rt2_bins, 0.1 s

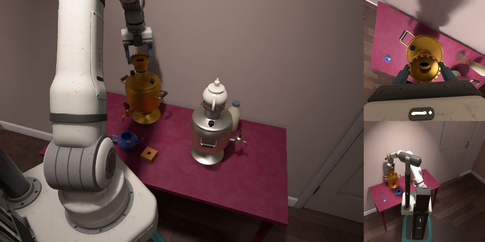R 473 396 310, -1 -1 -100, 86 -50 0, 76. Base. Camera 8 -346 785, 50 53 -69, 73 -68 1

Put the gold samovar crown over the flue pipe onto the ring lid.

0 128 128 126 128 128 128 100 128 128 128
